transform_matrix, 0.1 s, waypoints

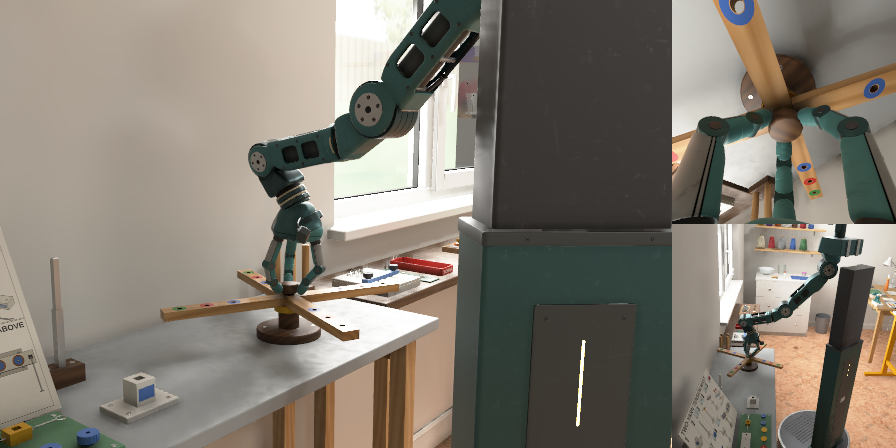R 378 319 99, 6 12 -99, 41 90 14, 31, tips 0 -23 152, 22 13 152, -20 11 152. Base. Camera -856 327 412, 98 -8 -16, -7 -100 1
matrix: -0.911 0.407 0.062 0.378 0.412 0.903 0.121 0.319 -0.007 0.136 -0.991 0.099; gripper: 0.031; thumb: 0.000 -0.023 0.152; index: 0.022 0.013 0.152; middle: -0.020 0.011 0.152
base: 0.000 0.000 0.000

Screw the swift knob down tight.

matrix: -0.757 0.648 0.086 0.378 0.654 0.750 0.102 0.321 0.001 0.133 -0.991 0.100; gripper: 0.016; thumb: 0.000 0.001 0.140; index: -0.008 -0.005 0.134; middle: 0.008 -0.005 0.134
